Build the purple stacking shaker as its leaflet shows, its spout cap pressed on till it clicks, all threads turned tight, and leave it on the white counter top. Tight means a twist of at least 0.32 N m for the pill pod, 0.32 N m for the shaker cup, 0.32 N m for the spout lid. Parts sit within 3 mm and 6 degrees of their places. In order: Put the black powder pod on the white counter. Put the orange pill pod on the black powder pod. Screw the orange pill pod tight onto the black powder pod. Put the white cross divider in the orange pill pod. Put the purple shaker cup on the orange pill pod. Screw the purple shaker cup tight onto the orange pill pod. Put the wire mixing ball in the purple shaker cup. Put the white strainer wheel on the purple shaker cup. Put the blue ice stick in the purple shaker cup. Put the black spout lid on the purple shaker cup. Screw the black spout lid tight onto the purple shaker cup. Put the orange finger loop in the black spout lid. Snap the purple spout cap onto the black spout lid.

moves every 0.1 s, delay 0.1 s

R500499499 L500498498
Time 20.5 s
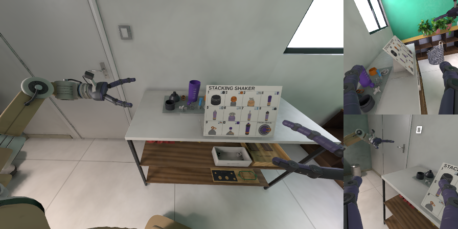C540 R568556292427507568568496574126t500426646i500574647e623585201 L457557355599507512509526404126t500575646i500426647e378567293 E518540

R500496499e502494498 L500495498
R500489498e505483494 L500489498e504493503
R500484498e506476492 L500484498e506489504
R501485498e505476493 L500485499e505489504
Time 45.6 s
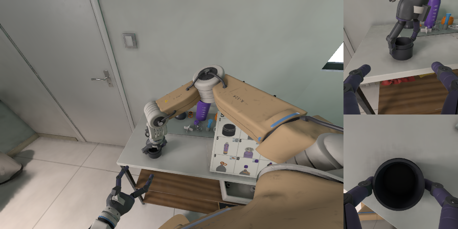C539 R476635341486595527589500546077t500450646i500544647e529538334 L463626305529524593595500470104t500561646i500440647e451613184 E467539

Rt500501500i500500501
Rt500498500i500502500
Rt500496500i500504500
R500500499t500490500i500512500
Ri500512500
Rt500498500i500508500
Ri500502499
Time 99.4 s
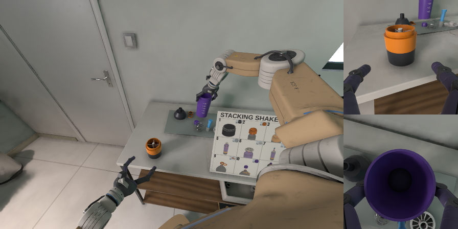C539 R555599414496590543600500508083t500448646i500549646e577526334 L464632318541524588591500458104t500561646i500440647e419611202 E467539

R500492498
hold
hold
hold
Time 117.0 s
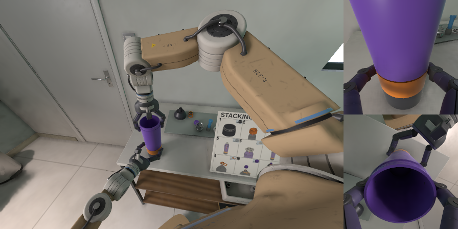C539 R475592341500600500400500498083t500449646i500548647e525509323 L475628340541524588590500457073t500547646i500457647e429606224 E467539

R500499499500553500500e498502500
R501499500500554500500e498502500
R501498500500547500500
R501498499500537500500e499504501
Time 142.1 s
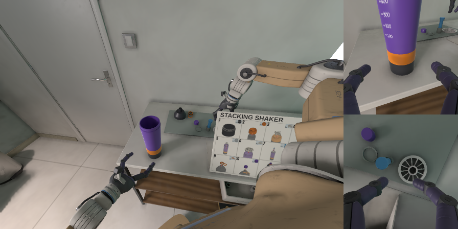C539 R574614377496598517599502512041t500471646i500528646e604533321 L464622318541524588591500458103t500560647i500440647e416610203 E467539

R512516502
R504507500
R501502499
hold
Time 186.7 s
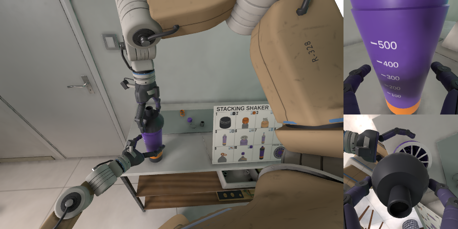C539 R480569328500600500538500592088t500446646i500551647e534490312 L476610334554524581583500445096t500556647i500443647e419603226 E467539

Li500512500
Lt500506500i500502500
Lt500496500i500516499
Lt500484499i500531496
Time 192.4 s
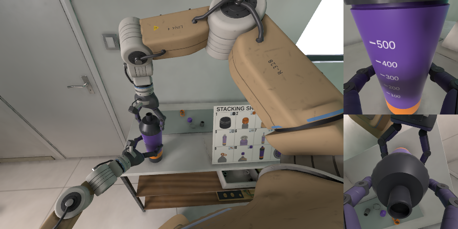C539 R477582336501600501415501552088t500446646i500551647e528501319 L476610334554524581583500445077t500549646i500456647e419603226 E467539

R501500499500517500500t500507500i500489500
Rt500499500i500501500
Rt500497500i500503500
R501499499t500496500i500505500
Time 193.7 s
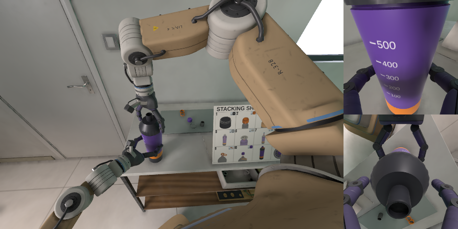C539 R477583336501600500414501550106t500438646i500561647e528501319 L476610334554525581583500445077t500549646i500456647e419603225 E467539

R501499498500457500500
R501499498500452500500
R500499498500452500500
R500498498500451500500
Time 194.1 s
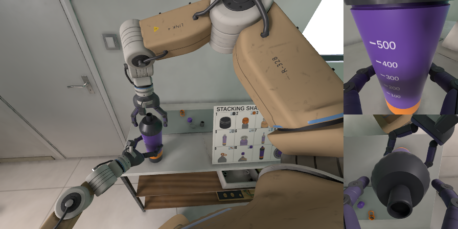C539 R477583336501600501402501483106t500438646i500561647e528497317 L476610334554525581583500445077t500549646i500456647e419603225 E467539

R501498498500452501500e500498498
R501499498500452501500e501501501
R501499498500452500500e500502502
R501498498500451500500
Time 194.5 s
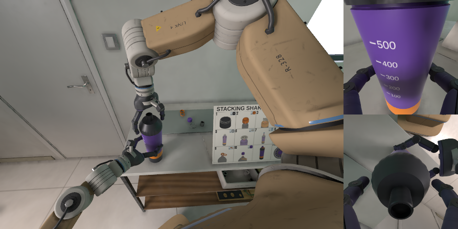C539 R477583335500600501439500421106t500438646i500561647e529496316 L476610334554525581583500445077t500549646i500456647e419603225 E467539

R501499498500452500500e499502501
R501499498501452500500
R501499498501451500500e499502501
R501498498500451500500e499504503
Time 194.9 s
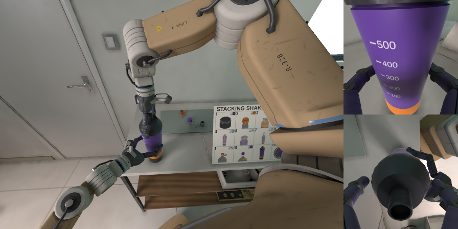C539 R477582335499600501508501400106t500438646i500561647e530496316 L476610334554525581583500445077t500549646i500456647e419603225 E467539

R502499499500453500500
R501499499500462500500
R501498498500472500500t500506500i500494500e498503502
R501498499500486500500t500512500i500488500
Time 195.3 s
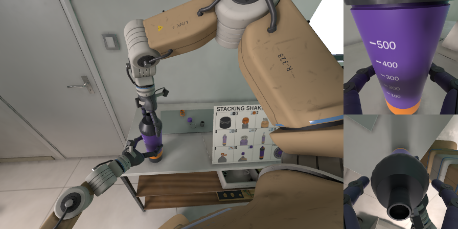C539 R477582335499600500562500421104t500439646i500560647e530496317 L476610334554525581583500445077t500549646i500456647e419603225 E467539

R501499499500496500500t500511500i500488500
Rt500500501i500499500
Rt500506501i500487501
Rt500518501i500471499
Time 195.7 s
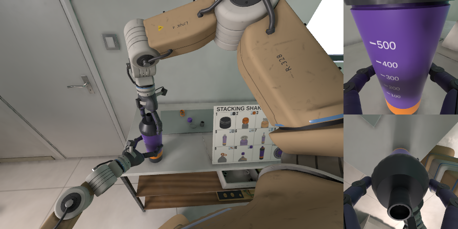C539 R477583335499600499565500424092t500444646i500553647e530497317 L476610334554525581583500445077t500549646i500456647e419603225 E467539

R500499499500502500500t500527499i500461495
R500499499500511500500i500463495
R500499498500523500500t500531497i500459493
R500499498500538500500t500530497
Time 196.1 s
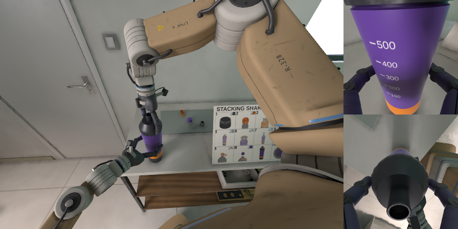C539 R477582335499600500550500414089t500446646i500551647e530497318 L476610334554525581583500445077t500549646i500456647e419603225 E467539

R499499498500549500500
R499499498500554500500
R499499499500553500500e495508503
R499499499500554500500e494504500
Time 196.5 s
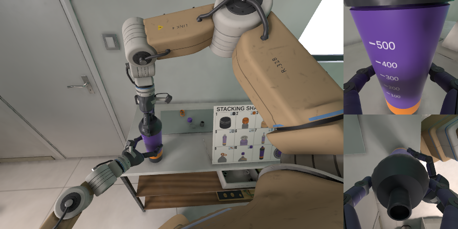C539 R477582335499600500475500403089t500446646i500551647e530501320 L476610334554525581583500445077t500549646i500456647e419603225 E467539

R500499499500553500500e494501498
R500499499500553500500
R500499500500555500500e494501498
R499499500500555500500e494498496
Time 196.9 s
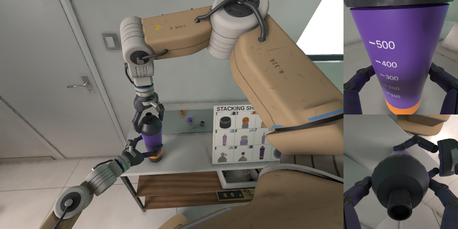C539 R477582335500600501412500452089t500446646i500552647e529501320 L476610334554525581583500445077t500549646i500455647e419603226 E467539

R500499500500553500500
R500499500500544500500e496501499
R501499500500536500500
R501499499500527500500
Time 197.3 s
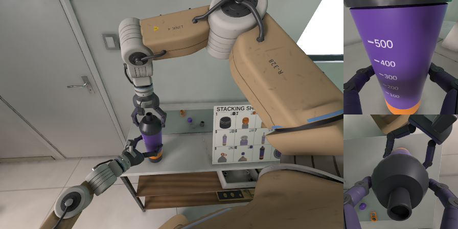C539 R476583336501600500402500517089t500446646i500551647e528501320 L476610334554524580583500444077t500548646i500455647e419603226 E467539

R501499500500523500500e497502499
R501499500501519500500
R501499499501515500500e497498497
R501499499500510500500
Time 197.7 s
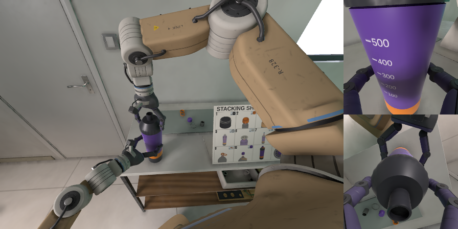C539 R477583336501600501409500542088t500446646i500551647e528501319 L476610334556524579582500443077t500548645i500454647e418602226 E467539

Lt500474497i500543487
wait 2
Rt500515500i500478499 Lt500487500i500523497
Rt500499500i500499500 Lt500499500i500500501
Rt500498500i500502500 Lt500502500i500498500
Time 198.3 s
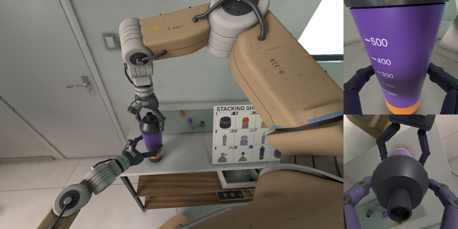C539 R477583336500600500410500544089t500446646i500552647e528500319 L476610334556524579582500442078t500548645i500454647e418602226 E467539

Rt500496500i500504500 Lt500504500i500496500
Rt500492500i500508500 Lt500506500i500494499
Rt500494500i500508500 Lt500506500i500494499
Rt500497500i500504500 Lt500502500i500496499
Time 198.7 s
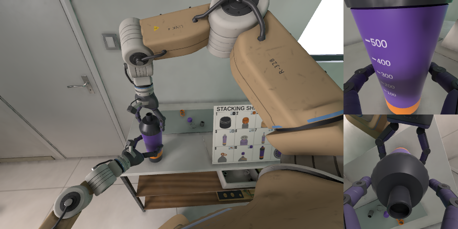C539 R477583336501600501411500546103t500439646i500558647e528501319 L476610334554525581583500444089t500554645i500449647e419603226 E467539

Rt500501500
hold
Lt500499501
R500498499t500497500i500503500 L500498498t500505501i500494500
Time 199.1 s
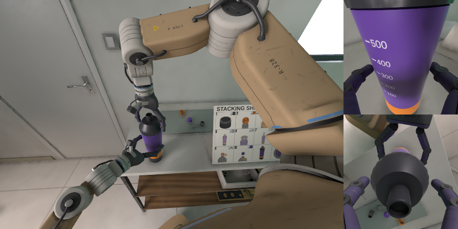C539 R477583336501600500411500546105t500439646i500561647e528501319 L476610334554525581583500445092t500555645i500446647e419603225 E467539

R500497499t500497500 L499498496
R501493498 L496497492
R501486498 L493495487
R500479498 L488493481
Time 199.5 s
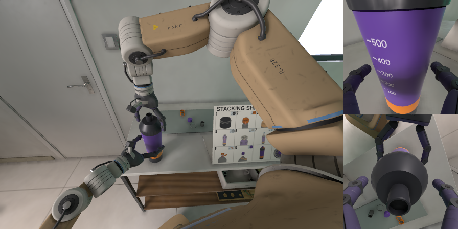C539 R477581336501600500411500546111t500436646i500563647e528499318 L474609332553525581583500445103t500560646i500440647e417604223 E467539

R500473499 L483491474
R500470498 L480490469e477500476
R500470498e494484480 L479490466e474498473
R500475499e494486481 L478488464
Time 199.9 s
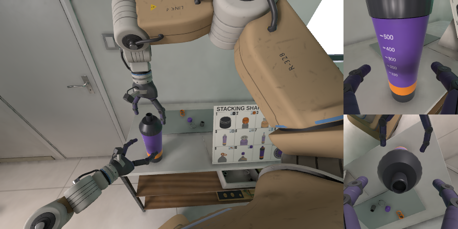C539 R476569336500600500411500546111t500436646i500563647e528493312 L467606321553525581584500445103t500560646i500440647e408604212 E467539

R501483499 L477488464
R501491499 L479489467
R502496499 L482491471
R502499499 L486492477
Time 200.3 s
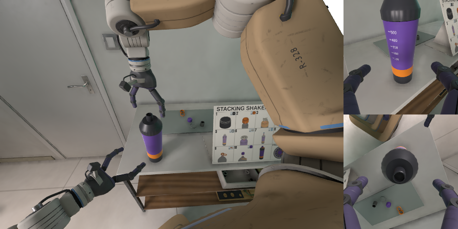C539 R476563336501600501411500546111t500436646i500563647e527490309 L457601306553525581584500445103t500560646i500440647e398602199 E467539

L491494484
L496496491
hold
hold
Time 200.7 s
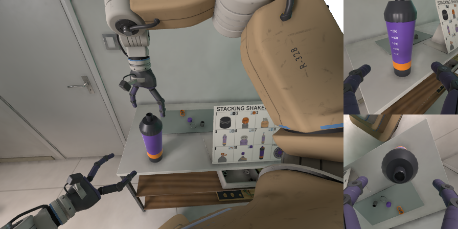C539 R476563336501600501411500546111t500436646i500563647e527491309 L453600300554525581583500445103t500560646i500440647e396600195 E467539

hold
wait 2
R503499499
hold
hold
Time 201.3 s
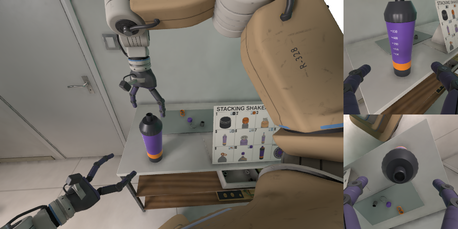C539 R477563336501600501411500546111t500436646i500563647e527490309 L453600300554524581583500445103t500560646i500440647e396600195 E467539

L501499500
hold
R501498499
R502495499
R502491499
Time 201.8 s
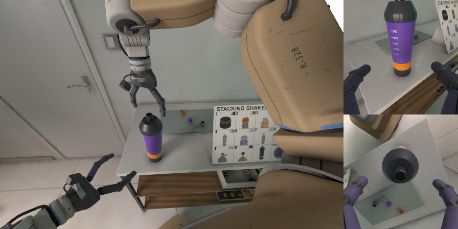C539 R477562336501600501411500546111t500436646i500563647e527490309 L453600300554524581583500445103t500560646i500440647e396600195 E467539

R501487499
R501485499
R502487499
R502489499
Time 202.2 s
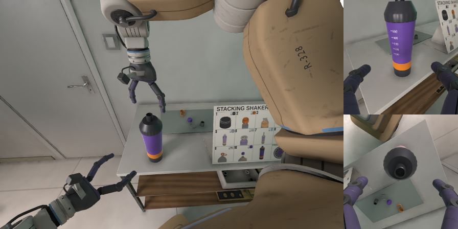C539 R477557336501600500411500546111t500436646i500563647e525488305 L453600300554524581583500445103t500560646i500440647e396600195 E467539

hold
R501498499
hold
hold
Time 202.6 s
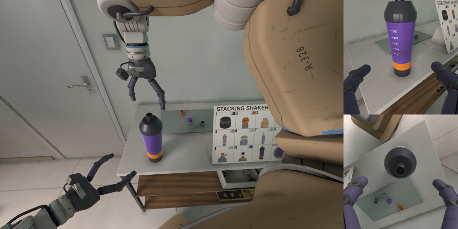C539 R477556336501600501411500546111t500436646i500563647e525488304 L453600300554524581583500445103t500560646i500440647e396600195 E467539

R502499499
B499498507
B496496519
B494493533
B492490546
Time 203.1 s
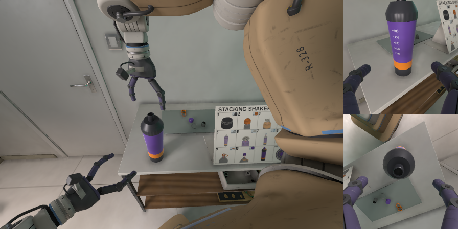C539 R477556336501600500411500546111t500436646i500563647e525488304 L453600300554524581583500445103t500560646i500440647e397600193 E467539

B490487556
B488485565
B487484570
B487483573
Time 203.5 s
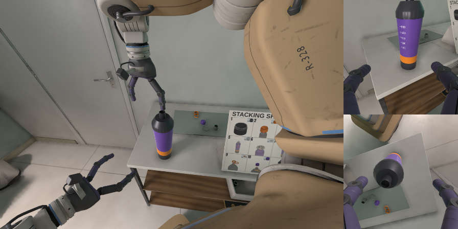C539 R477555336501600500411500546111t500436646i500563647e524488304 L453600300554524581583500445103t500560646i500440647e398600192 E467539

B487483573
B487484570
B488486563
B490488554
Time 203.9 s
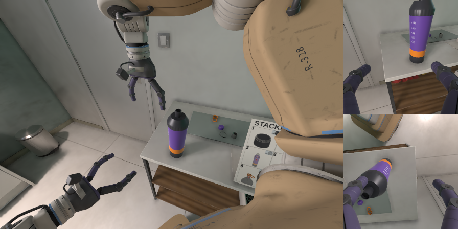C539 R477556336501600500411501546111t500436646i500563647e524488304 L453600300554524581583500445103t500560646i500440647e397600192 E467539

B492490543
B495493530
B497496516
hold
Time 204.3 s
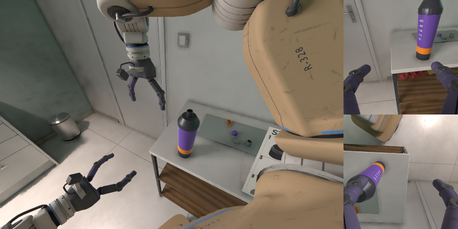C539 R477556336501600501411500546111t500436646i500563647e524488304 L453600300554524581583500445103t500560646i500440647e396600195 E467539

hold
hold
hold
B500500500
Rt500497500i500503500
